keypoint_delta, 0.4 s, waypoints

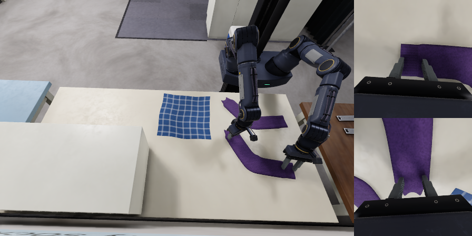R 326 803 380, 0 100 0, -89 0 -45, 42. L 572 801 207, -8 90 -42, -98 0 18, 42. Base. Camera 824, 2 85 52, 100 -2 0

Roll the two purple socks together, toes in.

R500511501500499499500499499 L500510500500500500500500501 B500501500
